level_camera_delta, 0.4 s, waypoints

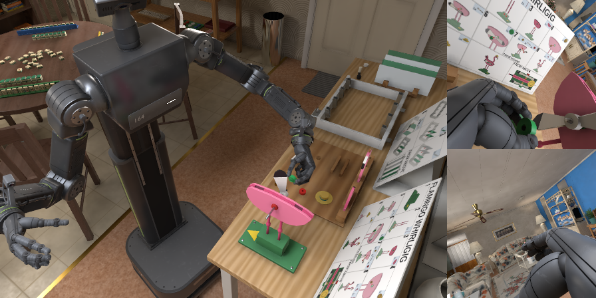R -375 596 365, 97 24 -1, 8 -35 -93, 81, tips 13 -10 103, 18 89 104, 3 90 105, -11 90 102, -24 88 86. L 182 783 665, -67 22 -71, -72 -44 54, 17, tips 12 -23 105, 20 -52 105, 5 -53 105, -9 -36 47, -18 -35 43. Base. Camera 981, -3 70 71, 100 4 0

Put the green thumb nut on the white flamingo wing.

R500500500500500500500 L492483471491483529485t501488497i499504499m500507497r500501501l500501501 B500499500
